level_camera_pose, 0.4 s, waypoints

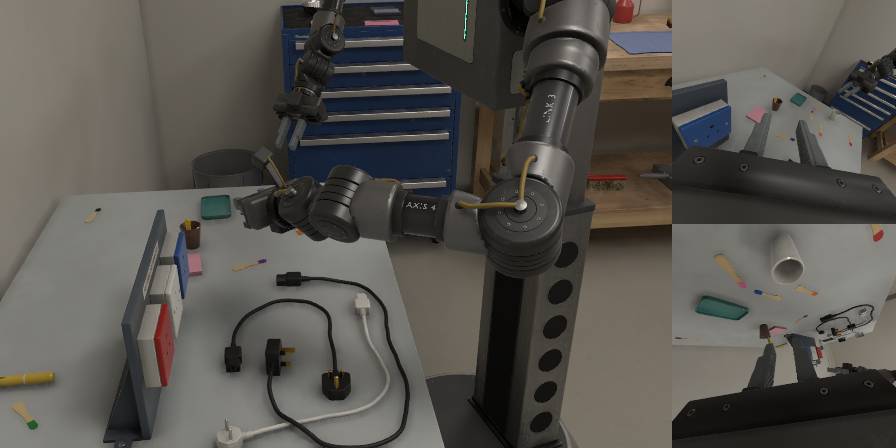R -126 602 1567, -32 61 -73, 92 0 -40, 24. L -152 522 1100, -52 30 80, 82 -8 56, 36. Base. Camera 753, -1 46 89, 100 2 0
R468650642468561427592500460024 L462631525448530580582492556036 B500500500

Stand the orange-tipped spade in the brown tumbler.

L470649562462556574588496547036
